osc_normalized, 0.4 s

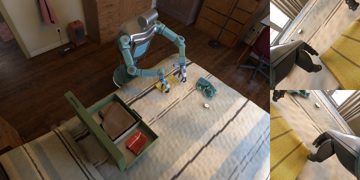R 686 -131 46, -11 -1 -99, 98 14 -11, 40, tips 15 19 124, 21 74 125, 4 74 125. L 695 122 46, -10 2 -99, -97 21 10, 46, tips 11 -19 125, 22 -71 129, 4 -88 126. Base. Camera 1229 -1147 1409, -42 45 -79, 66 75 7

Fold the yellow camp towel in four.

[0.021, -0.008, -0.051, 0.004, -0.039, -0.001, 0.17, 0.000, 0.000, 0.000, 0.000, 0.000, 0.000, 0.000, 0.000, 0.000, -0.012, 0.026, 0.044, 0.000, 0.000, 0.000, -0.11, 0.023, 0.045, 0.000, -0.006, -0.089, -0.019, 0.000, 0.045, 0.000, 0.000, 0.000, 0.000]
